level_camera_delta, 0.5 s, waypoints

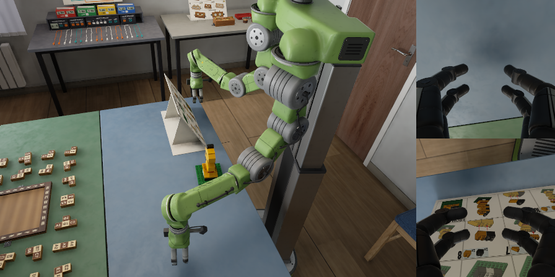R -46 907 1407, 0 100 0, 18 0 -98, 48, tips 19 -32 131, 18 32 131, -18 32 131, -18 -32 130. L -74 956 517, 0 100 1, 6 1 -100, 54, tips 19 35 146, 18 -35 146, -18 -35 147, -18 35 146. Base. Camera 1074, 2 65 76, 100 -2 0

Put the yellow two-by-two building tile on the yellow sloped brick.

done
